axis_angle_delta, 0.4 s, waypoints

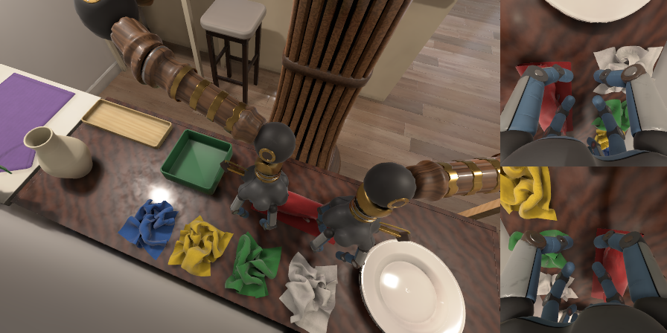R 609 -43 79, 19 0 -98, -67 74 -13, 58, tips 0 -39 179, 39 0 179, 0 38 179, -39 0 179. L 619 177 81, 19 0 -98, 70 70 13, 57, tips 0 38 178, 38 0 179, 0 -39 179, -39 0 179. Base. Camera 817 0 745, -44 -15 -88, -36 93 2

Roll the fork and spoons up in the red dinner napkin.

right position: 0.6 -0.2 -4.6; rotation: -0.02 0.75 -0.66 5.1; gripper: 5.7; thumb: 0.0 0.1 0.0; index: -0.1 0.0 0.0; middle: 0.0 0.1 0.0; ring: 0.1 0.0 0.0
left position: 0.2 0.2 -4.5; rotation: 0.02 0.99 -0.14 3.8; gripper: 5.7; thumb: 0.0 0.0 0.0; index: 0.0 0.0 0.0; middle: 0.0 0.0 0.0; ring: 0.0 0.0 0.0
base: 0.0 0.0 0.0
